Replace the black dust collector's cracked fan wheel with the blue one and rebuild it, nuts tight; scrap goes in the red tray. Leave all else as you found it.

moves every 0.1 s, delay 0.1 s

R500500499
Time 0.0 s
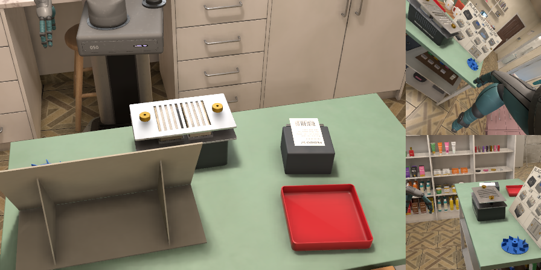C540 R394699600500600500505500400081t513490603i518589604m503590605e420624692

R500498499
R500493499e500492500
R499487499e500487500
R499487500e500486500
hold
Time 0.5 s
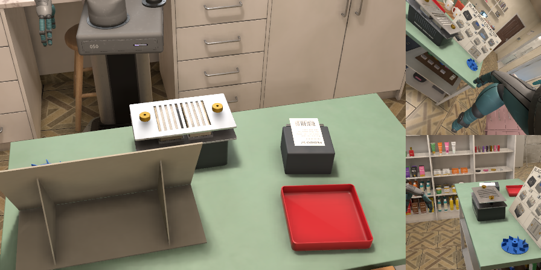C540 R394697600500600500505500400081t513490603i518589604m503590605e421622692

hold
R500499499
hold
hold
B502501501
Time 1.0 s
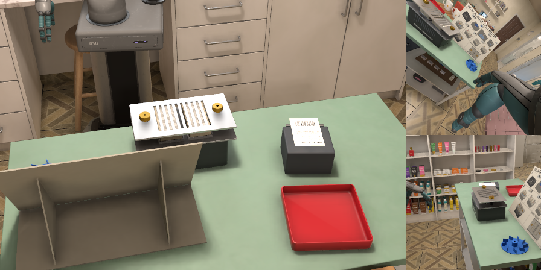C540 R394695600500600500505500400081t513490603i518589604m503590605e420620692

B508505503
B517511507
B528518511
B538525514
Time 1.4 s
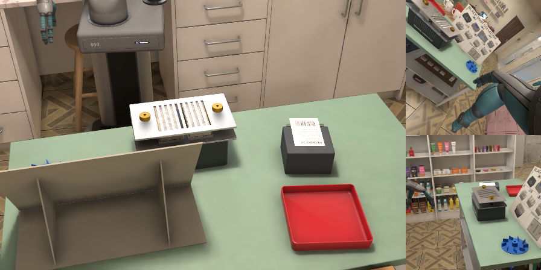C540 R397695597500600500506500400081t513490603i518589604m503590605e423620689

B545530517
B550533520
B553536521
B555537521
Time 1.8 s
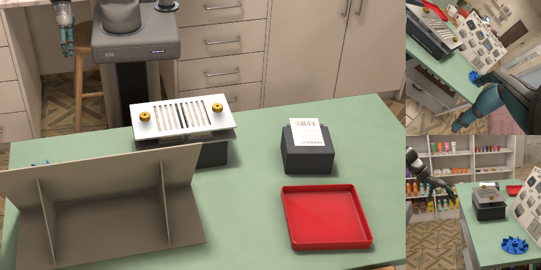C540 R415695578500600500511500401081t513490603i518589604m503590605e436620671

B554536521
B550533520
B544529518
B537524515
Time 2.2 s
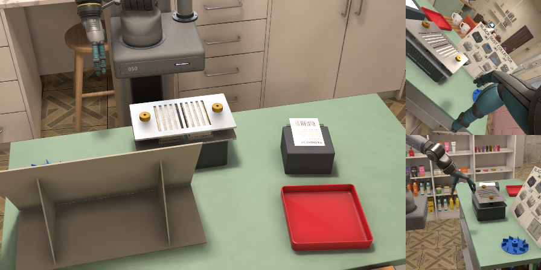C540 R436695558500600500516500401081t513490603i518589604m503590605e454620651

B529519511
B519512507
hold
hold
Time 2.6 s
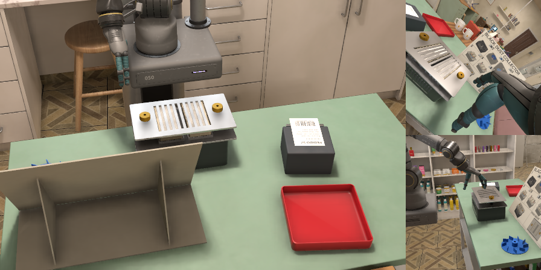C540 R453695544500600500520500402081t513490603i518589604m503590605e465620640

hold
hold
hold
hold
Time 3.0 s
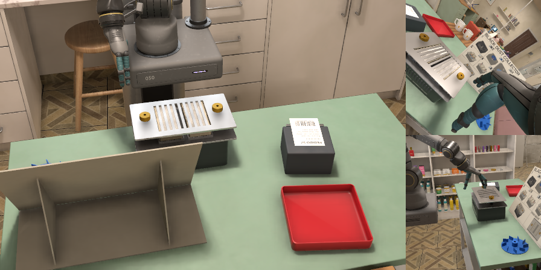C540 R452695544500600500520500402081t513490603i518589604m503590605e465620640

hold
hold
Ri501500500
Rm501500500
Ri502500500m502500500
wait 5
R503501483t500505501i500492501m500494500
R506502466500501500500t500511501i500486501m500489500
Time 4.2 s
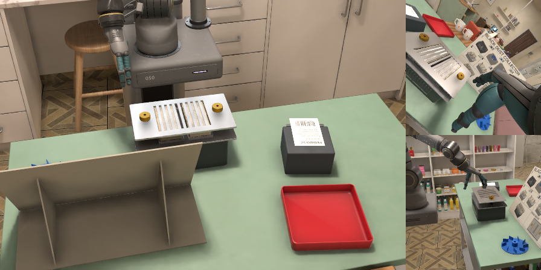C540 R452695544500600500520500402081t513490603i520589604m505590605e465620640

R510504450500505500500t500512501i500486501m500488500
R512505447500511500500t500513500i500490500m500488500
R511505458500521500500t500504500i500496500m500495500
R509503472500531500500t500505500i500498500m500495500
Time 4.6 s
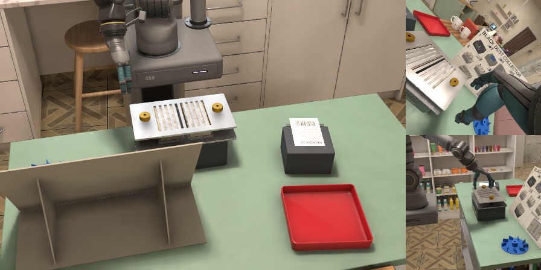C540 R455696532500600501516501401061t513502605i520574606m505577605e465619628

R506501483499538500500t500508500i500497500m500496500
R505500488498542500500t500501500i500499500m500498500
R505500489498544500500t500513499i500493499m500493499
R505501489498547501500t500498500i500501500m501500500
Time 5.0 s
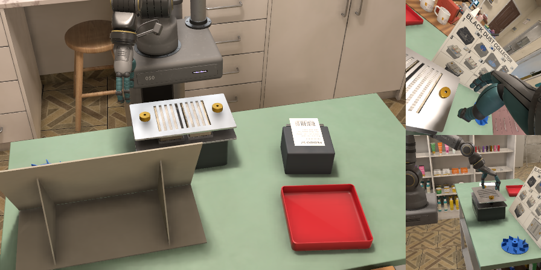C540 R457697526500600502485502401051t513508605i520571606m505572605e467619622

R505501488498553501500m500501500
R506501488498559501500
R507502489498563501500
R508504491499565501500
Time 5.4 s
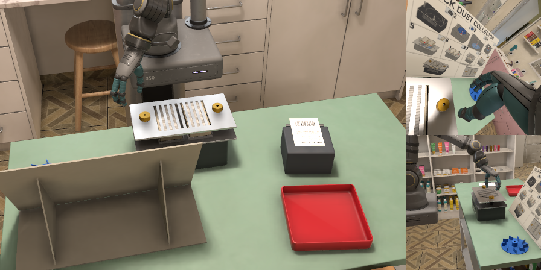C540 R459698522501600501432502427051t513508605i520571606m505571605e469620615

R510506495499566501500
R511507498500566501500
R511508502500566501500
R510508505501565501500
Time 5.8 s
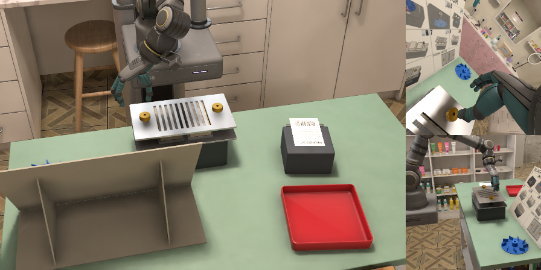C540 R462699520501600500400501490052t513507605i520571606m505572605e474627598

R509508508501565501500
R507508508501564500500
R505509507500560500500
R503510506500553500500
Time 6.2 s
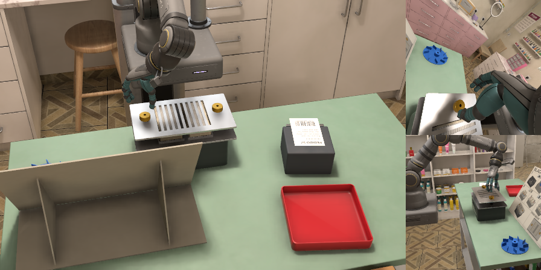C540 R465702522500600500419500558052t513507605i520571606m505572605e477637584

R502512504501536500500
R500513502
R500511501
R499508500
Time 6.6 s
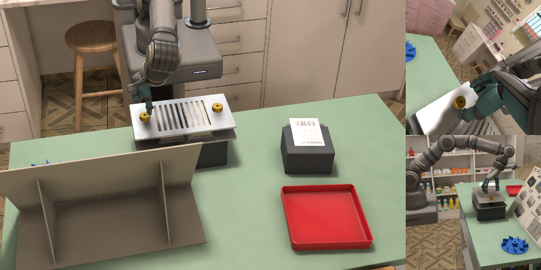C540 R466705523500600500454500589052t513507605i520571606m505572605e476643578

hold
hold
hold
hold
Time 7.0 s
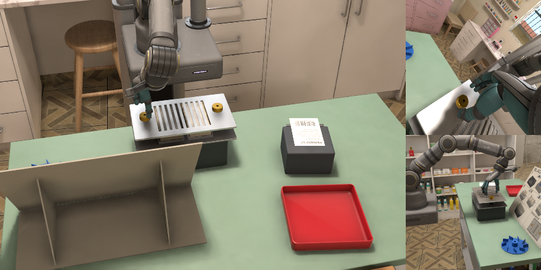C540 R466707523500600500455500589052t513507605i520571606m505572605e476644577

R500500500
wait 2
R500507499t500505500i500496500m500495500
R500514498
R500517498i500496500m500495500
R500514499t500504500i500495500m500496500
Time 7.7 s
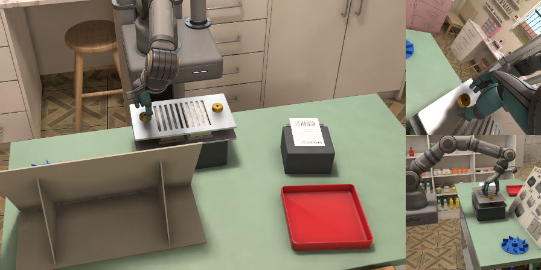C540 R466710523500600500455499589045t513511605i520568606m505568605e476645576

R500509500t501513498i500494499m500494499
R499506500t500501500i500498500m500498500
Rt500511498i500493499m500494499
Rt499496500i500501500m500501500
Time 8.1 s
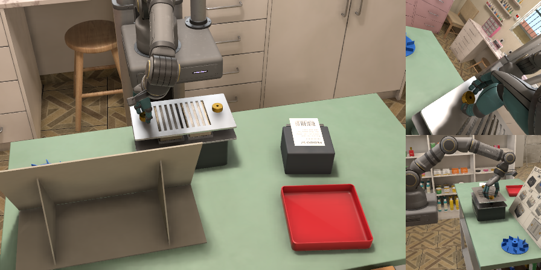C540 R466713523500600500455500589033t513518604i520564605m505563605e476646576

hold
Rt500494501m500503501
R500499500
hold
hold
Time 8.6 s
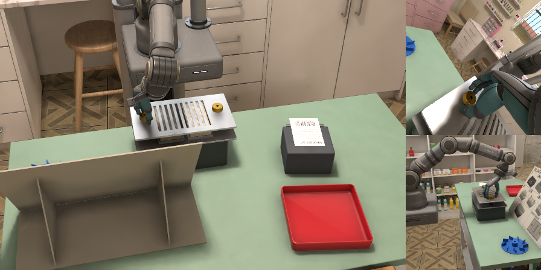C540 R466713523500600500455500589037t513514604i520564605m505564605e476646575

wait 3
Rt500507500i500495500m500494500
Rt500512500i500489500m500488500
Rt500505499i500499500m500498499
Rt501515497i499494499m500494498
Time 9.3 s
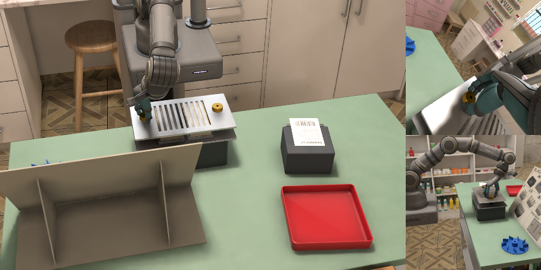C540 R466713523500600500455500589024t513521605i520558605m505558606e476646575

Rt502523492i499491497m500490495
Rt503526490i499487496m500487495
R499499500500496500500t502526490i499487497m499487495
R499499500500489500500t502527488i498487496m499486494
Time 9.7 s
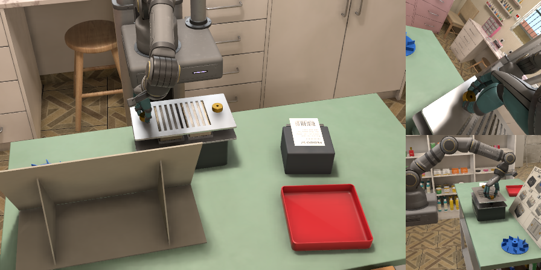C540 R466713522500600500455500589021t513524604i520557605m506557605e476646575

R499499500500482500500t503529487i498486496m499485494
R499499500500477500500
R499499500500475500500
R499499500500474500500
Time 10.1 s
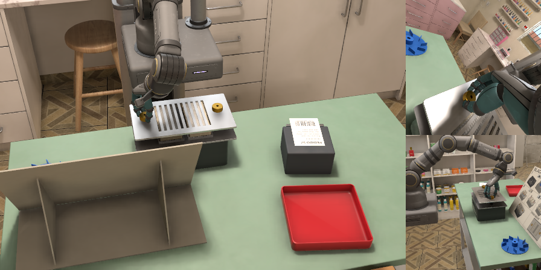C540 R466713522500600500439500579020t514524604i520557605m505557605e477644577

R499499500500474500500
R499499500500473500500
R499499500500477500500
R499499500500485500500
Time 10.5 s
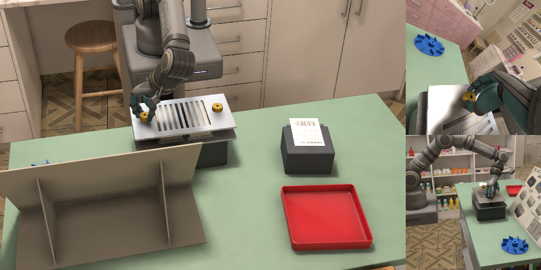C540 R466713522500600500419500559020t514524604i520557605m504557605e479640581

hold
hold
Rt501529487
hold
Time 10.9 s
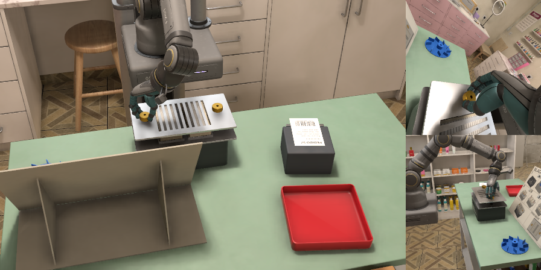C540 R466713522500600500414500551020t514524604i520557605m504557605e479638583

R498499500500497500500t501528488m500486495
R498499500500483500500t501526489i498488496m500487495
R498499500500466500500t501525490
R498499500500447500500t501524490m500488495
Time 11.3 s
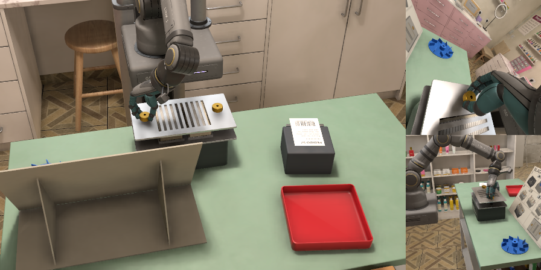C540 R466713522500600500410500543020t513524604i520556605m504557605e479637584

R498499500500433500500t501524491i499490497
R499499500500424500500t502524491m501489496
R499499500500420500500t502524491
R499499500500419500500
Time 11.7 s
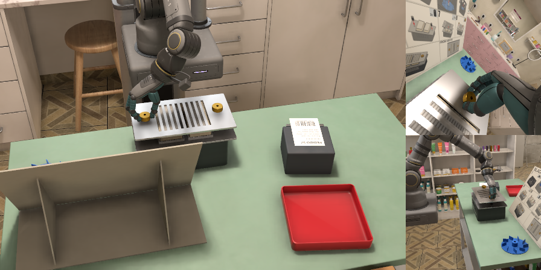C540 R466713522500600500404500474020t512523604i520555604m505556605e477628596

R499499500500421500500i498493498m500490496
R499499500500434500500
R499499500499449500500m500491497
R499499499499462500500
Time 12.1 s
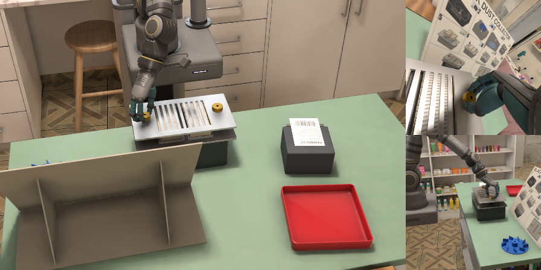C540 R466713523500600501453501412021t512523604i520555605m505556605e470622610

R499499499499468500500t502524491
R498499499499470500500
R498500498499470500500
R498500498499470500500
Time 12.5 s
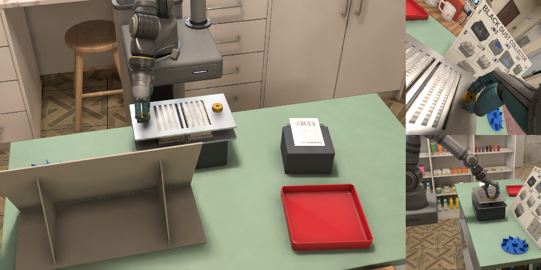C540 R466713523500600501488501401021t513523604i519556605m506557605e467621613

R498500498499470500500e477503496
R499499498500469499500
R499499497500469499500
R499499497500463499500
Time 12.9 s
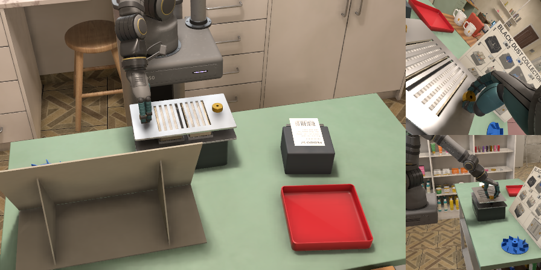C540 R466713523499600501521501402021t514523604i520557605m506557605e462621612

R500499497500449499500
R500499497500435498500
R500499497500425498500
R500499498499420498500
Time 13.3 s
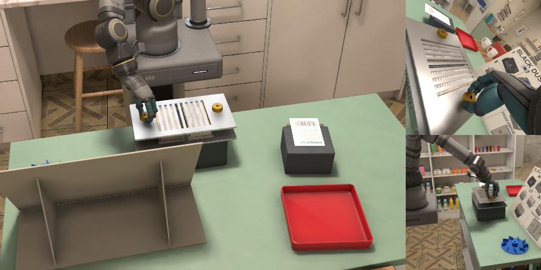C540 R466713523499600501570502428021t514523604i519556605m506556605e450625608

R499499498499419499500
R499499498500419499500
R500499498501419500500
R500500498501419500500
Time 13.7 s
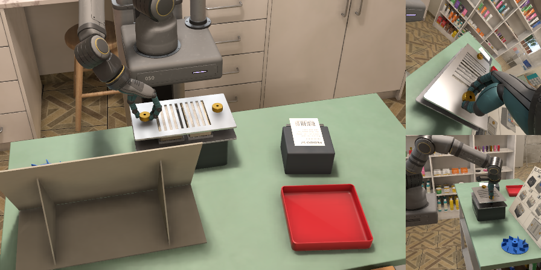C540 R466713523500600499600500509021t514523604i519556605m506556605e438638593

R500500499501419500500
R500500499501429500500
R500499499501452500500t499522492i499490497m499490496
R501499499501474501500
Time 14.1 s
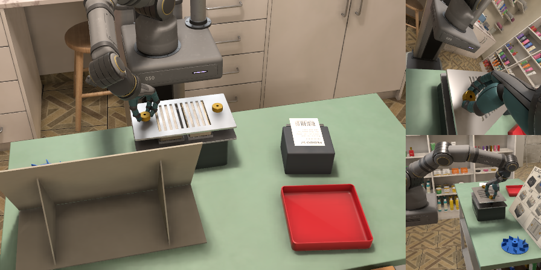C540 R466713523501600499560500580021t514524604i520557605m506557605e442652577

R501499500501490501500
hold
hold
R501499500500501500500t499519494i499491498m500491497
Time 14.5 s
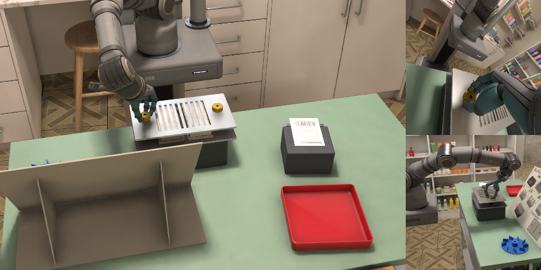C540 R466713523500600500548500588020t514524604i520557605m505557605e445655574

R501499500500504500500t499508498i499496499m500496499
R500499500500513500500t500499500i500501500m500501500
R500500500500525500500
R500500500500543500500t500499500i500502500m500502500
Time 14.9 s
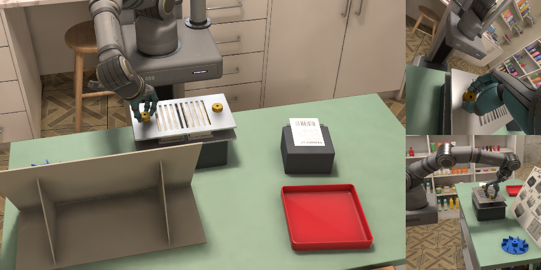C540 R466713523500600500554500584023t514522604i520558605m505558605e445654575

R500500500500559500500t500499500i500502500m500502500
R500499500500570499500t500496500i500505500m500505500
R500499500500576499500t500493500i500505500m500504500
R499499500500578499500i500503500
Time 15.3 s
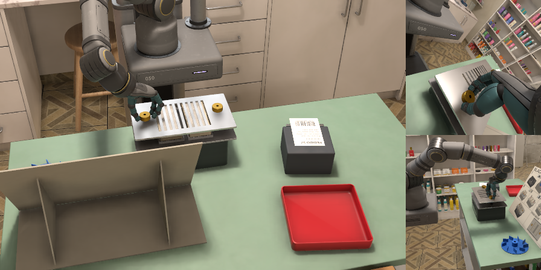C540 R466713522499600500593501537030t513519604i520562605m505562605e439647583

R499499500500578499500t499497500
R498500500500578499500i500499500
R498500500500578500500
R498501501500577500500
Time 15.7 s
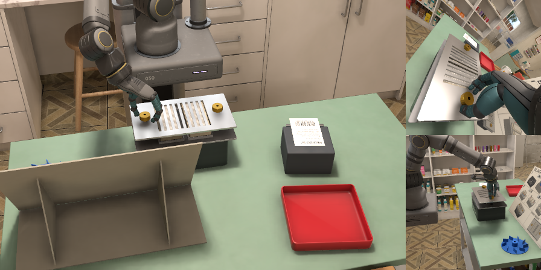C540 R467713522500600500589500455036t513515604i520563605m505563605e441632599

R497501501500575500500
R498501501499563500500
R498499500499550500500
R499498499498539500500
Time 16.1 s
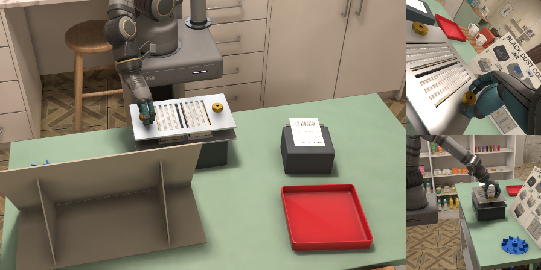C540 R466713523500600501532501405035t513515604i520563605m505563605e456623610

R500498499499534500500
R501498499499531500500
R501498499499532500500
R500498499499533500500e519499500
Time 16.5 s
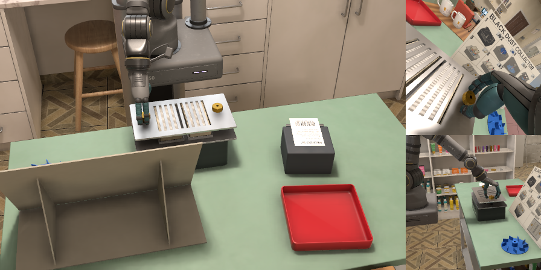C540 R466713523500600501495501400035t513515604i520563605m505563605e465621613

R499498498499535501500
R499498498499536501500
R499498498499543501500
R499499498499555501500
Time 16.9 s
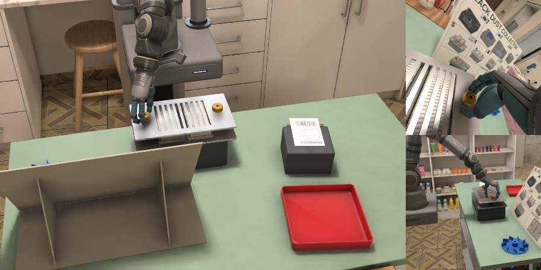C540 R466713523501600501458501409035t513515604i520563605m505563605e470621612

R499499498499567501500
R500499498499574501500
R501500500500577501500
R501500501500577501500
